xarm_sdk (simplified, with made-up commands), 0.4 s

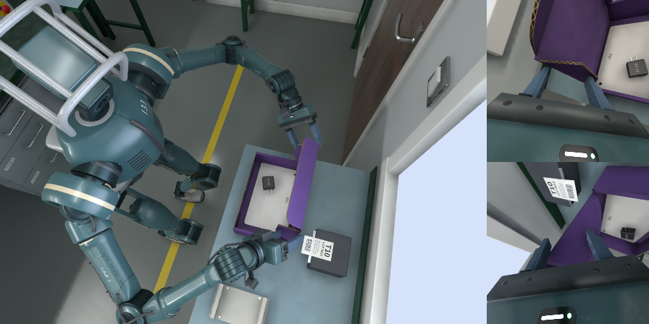R 580 -148 196, 56 56 -61, -78 9 -63, 66. L 581 143 198, 55 -57 -60, -77 -8 -63, 67. Base. Camera 551 -303 1024, -16 38 -91, 96 27 -6
right.set_servo_cartesian([580.4, -148.4, 196.1, -134.3, 29.0, -70.0])
right.set_gripper_position(513)
left.set_servo_cartesian([581.4, 142.9, 197.9, -133.8, -29.1, -111.1])
left.set_gripper_position(516)
base.move(0.0, 0.0, 0.0)

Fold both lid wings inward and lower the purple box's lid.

right.set_servo_cartesian([583.3, -140.5, 205.6, -136.2, 28.5, -55.6])
left.set_servo_cartesian([584.8, 134.5, 207.2, -135.8, -28.6, -125.8])
base.move(0.1, 0.0, 0.0)
